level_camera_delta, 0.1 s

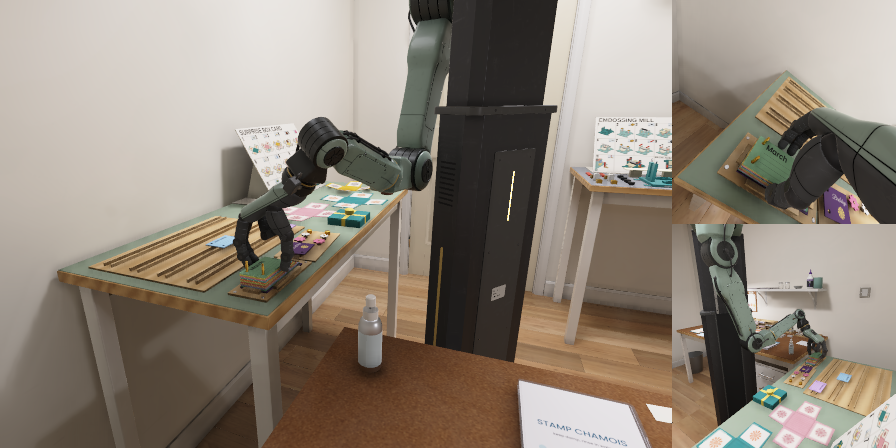R -141 295 711, 1 100 0, -92 1 39, 60, tips 20 15 149, 31 94 150, 8 95 150, -13 51 68. Base. Camera 342, 0 30 95, 100 1 0

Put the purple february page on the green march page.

R500499501500500500499t500500500i500500500m500500500r500497509 B500500500
